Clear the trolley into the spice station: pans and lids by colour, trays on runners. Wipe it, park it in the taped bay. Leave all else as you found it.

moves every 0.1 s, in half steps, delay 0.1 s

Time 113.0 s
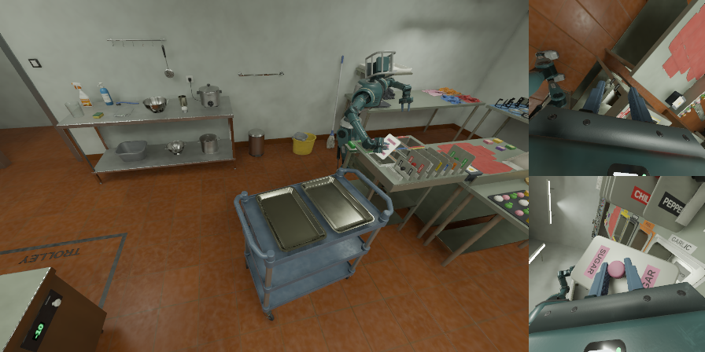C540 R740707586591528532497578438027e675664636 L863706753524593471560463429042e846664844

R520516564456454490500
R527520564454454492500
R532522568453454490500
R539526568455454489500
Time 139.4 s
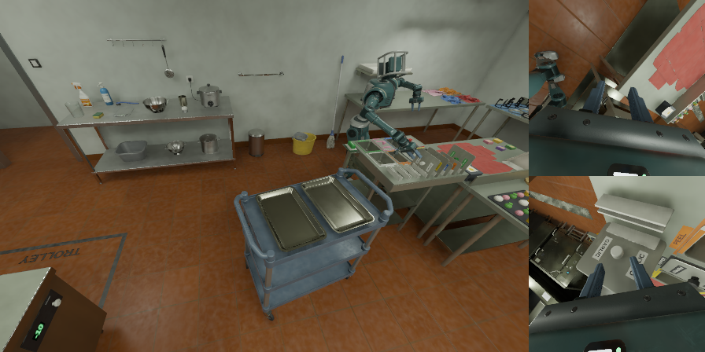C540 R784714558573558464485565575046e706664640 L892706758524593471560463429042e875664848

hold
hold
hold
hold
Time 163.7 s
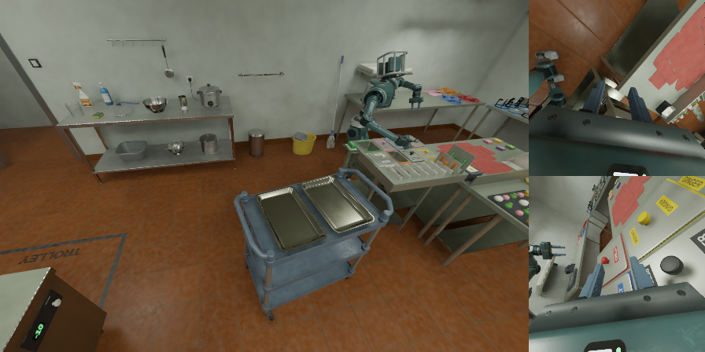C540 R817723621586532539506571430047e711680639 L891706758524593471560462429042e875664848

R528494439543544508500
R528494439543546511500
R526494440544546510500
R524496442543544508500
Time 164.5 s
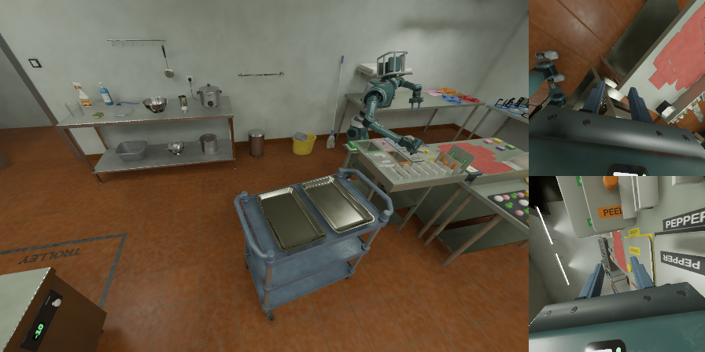C540 R827721596595531497468595495047e716681637 L891706758524593471560462429042e875664848

R521500444541542509500
R519500448540540507500
R518500450539540508500
R516500451537540509500
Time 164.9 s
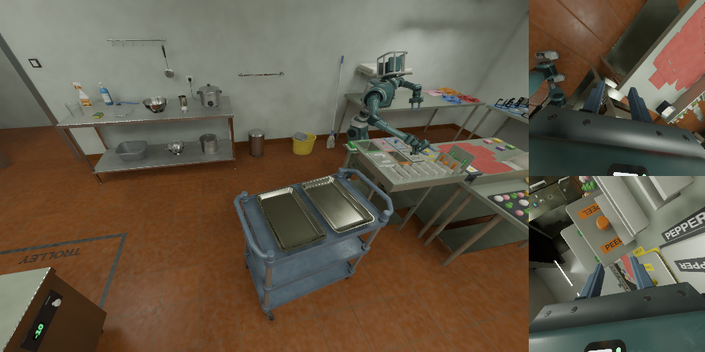C540 R832721583588541478468588535047e723674633 L891706758524593471560462429042e875664848

R516500451539540508500
R515502450541540509500
R510502453536536508500e565446494
R503500472519522504500e537472498
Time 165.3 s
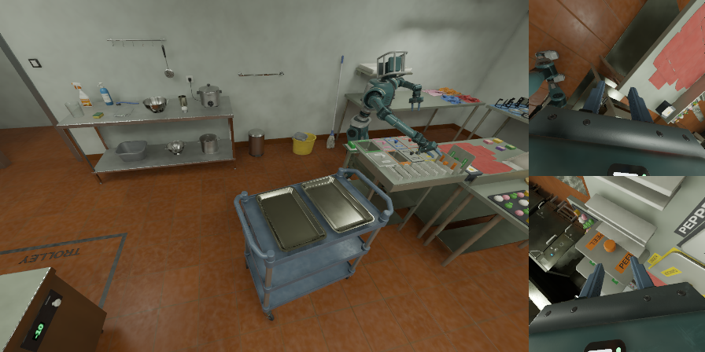C540 R836721573577555467478571567047e737660629 L891706758524593471560462429042e875664848

R501502490507510503500e514488500
Re503498501
hold
hold
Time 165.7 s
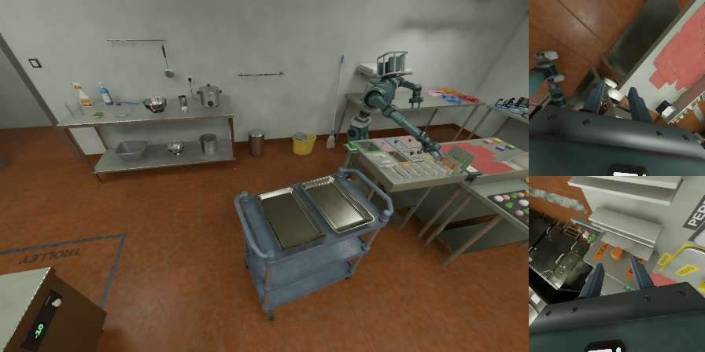C540 R837720569572559464485564575047e742656628 L891706758524593471560462429042e875664848

hold
R529522486500498500497
R556542473501498497500
R556550473
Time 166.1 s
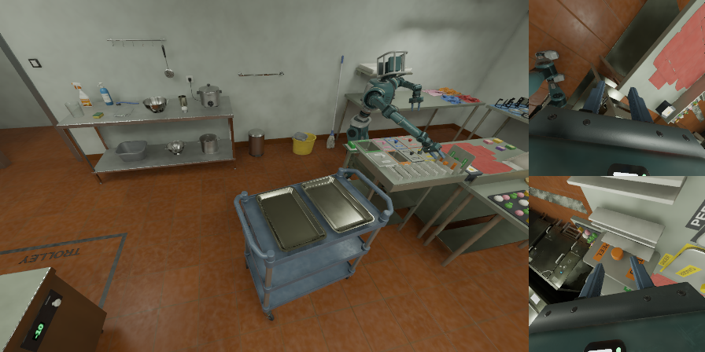C540 R839722567572559464484565575044e745659628 L891706758524593471560462429042e875664848

R544538476
R527522487
R513512494
R505504497
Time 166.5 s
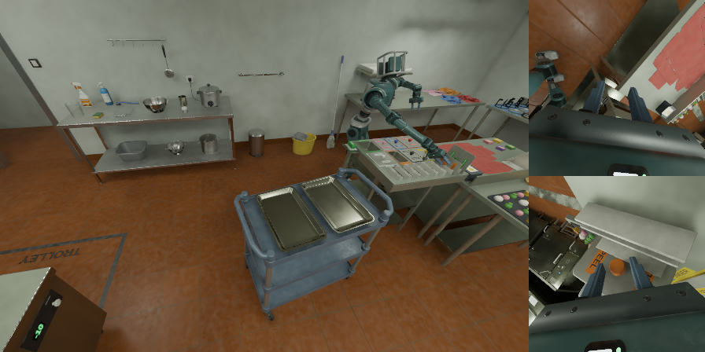C540 R849730563573559465485564575044e757671630 L891706758524593471560463429042e875664848

hold
hold
R500500500500500500460
R500500500500500500460
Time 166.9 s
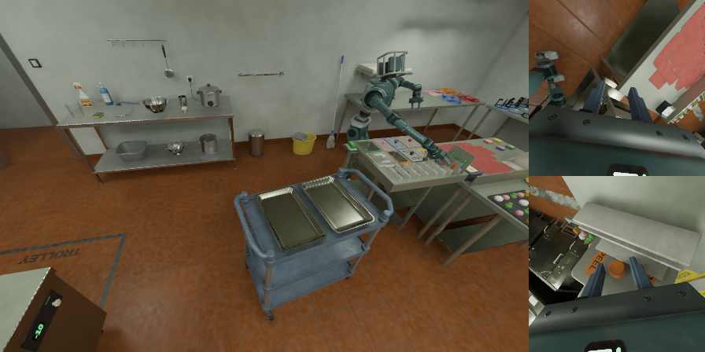C540 R850731562573559465485564575039e758672630 L891706758524593471560462429042e875664848

R500500500500500500461
hold
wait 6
R502498499
hold
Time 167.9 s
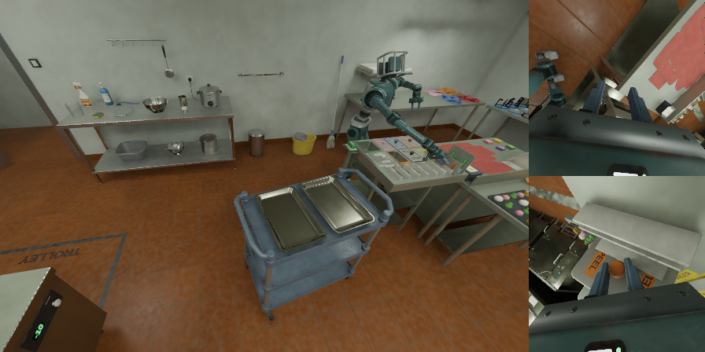C540 R850731562573559465485564575027e759672630 L891706758524593471560462429042e875664848

hold
hold
R500472500
R498444501499500503500
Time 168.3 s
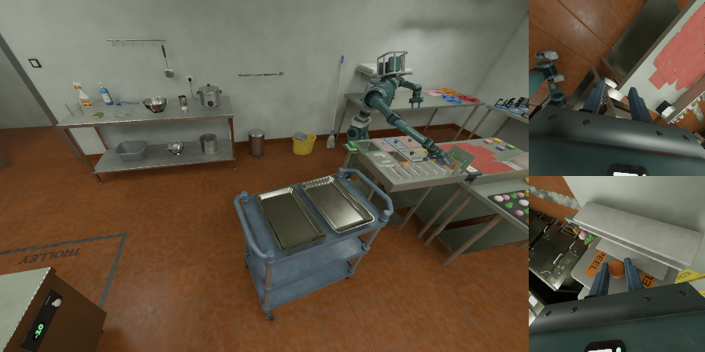C540 R850730562573559465484564575027e759672630 L891706758524593471560463429042e875664848

R489436512498500508500
R477446527496500517500
R459468543495500529500
R443490556493500540500e487394513
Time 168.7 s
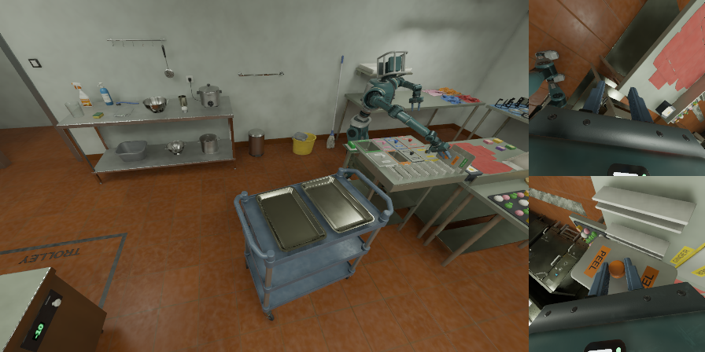C540 R845717568565567463476564573027e754651629 L891706758524593471560462429042e875664848

R434498564492500546500e478418514
R425502575491500553500e472446511
R416502583490500561500e466464510
R410506586486500564500e472486504
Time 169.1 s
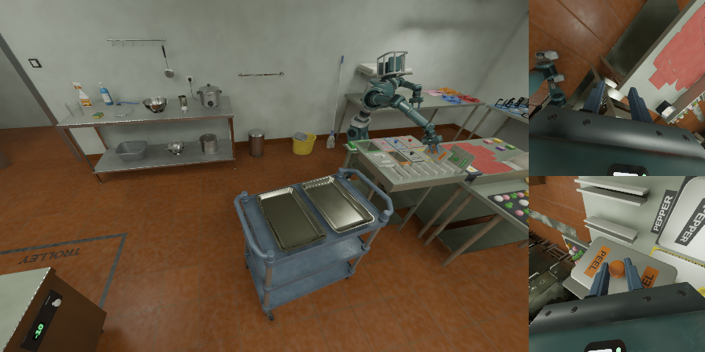C540 R829717584535584458453555569027e748637632 L891706758524593471560463429042e875664848

R410508589486500566500e480504499
R410512589486500566500e496518493
R410516589487500565500e511530491
R412520588487500565500e521542489
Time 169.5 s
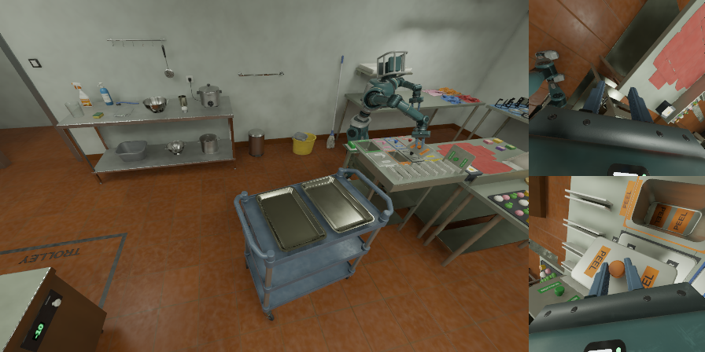C540 R809719603493585448431533565027e746640631 L891706758524593471560462429042e875664848

R413524590487500565500e533552488
R417526585490500561500e545554492
R426526577491500556500e553544497
R453518549493500538500
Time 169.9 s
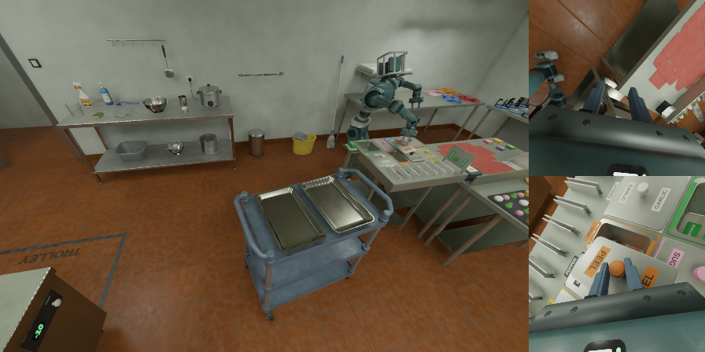C540 R793724620460571442423508563027e751648629 L891706758524593471560463429042e875664848

R481508522496500517500
hold
R498502504501500502500
hold
